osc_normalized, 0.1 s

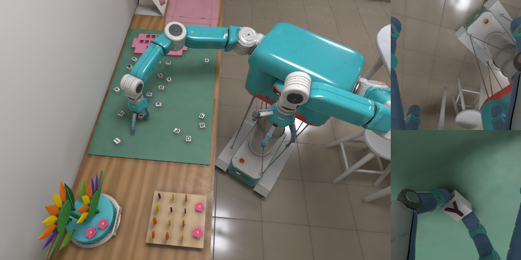R 544 -515 32, 1 0 -100, -34 94 -1, 22, tips 0 -17 123, 91 0 113, 0 18 123, -90 0 113. L 418 34 270, 0 0 -100, 0 -100 0, 126, tips 0 73 123, 73 0 123, 0 -73 123, -73 0 123. Base. Camera 929 49 983, -42 -28 -86, -58 82 2

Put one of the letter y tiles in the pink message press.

[-0.047, -0.019, 0.053, -0.001, 0.001, 0.042, 0.88, 0.000, 0.000, 0.000, 0.000, 0.000, 0.000, 0.000, 0.000, 0.000, 0.000, 0.000, 0.000, 0.000, 0.000, 0.000, 0.000, 0.000, 0.000, -1.00, 0.000, 0.000, 0.000, 0.000, 0.000, 0.000, 0.000, 0.000, 0.000, 0.000, 0.000, 0.000, 0.000, 0.000, 0.000]
